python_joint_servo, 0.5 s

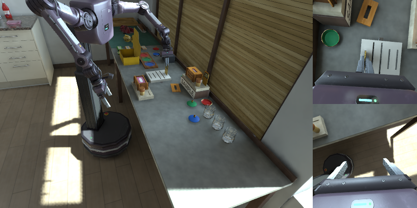R joints 12 122 -67 125 -10 4 -94, 299 -458 1004, 34 11 -93, 31 -95 0, 110. L joints 86 52 -120 79 -38 13 -118, 550 290 923, 17 -30 -94, -86 -51 0, 3. Torso joints 872. Base. Camera 723 -1300 1691, -12 78 -61, 98 20 6
right.servo_j([0.216, 2.123, -1.172, 2.178, -0.177, 0.062, -1.648])
right.gripper.move(0.110)
left.servo_j([1.494, 0.912, -2.094, 1.386, -0.671, 0.234, -2.060])
left.gripper.move(0.003)
torso.move(0.872)
base.move(0.000, 0.000, 0.000)

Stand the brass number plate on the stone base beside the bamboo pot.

right.servo_j([0.216, 2.124, -1.174, 2.178, -0.175, 0.062, -1.649])
left.servo_j([1.554, 0.951, -2.083, 1.446, -0.730, 0.226, -2.053])
left.gripper.move(0.000)
